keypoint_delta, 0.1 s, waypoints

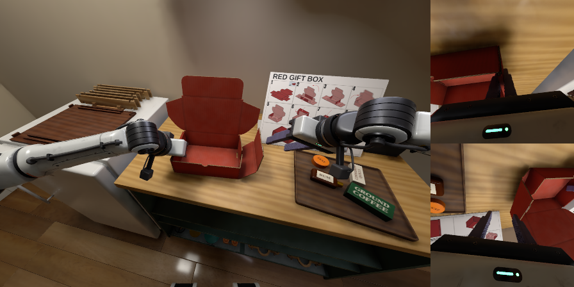R 213 332 348, -22 77 60, -93 -35 11, 60. L -143 424 389, 7 82 57, -99 0 12, 9. Base. Head 0 43. Camera 458, 0 69 73, 100 0 0

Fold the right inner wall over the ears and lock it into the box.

R465531504467498504478476503 L500500500505500500496500501 B500500500 E501500
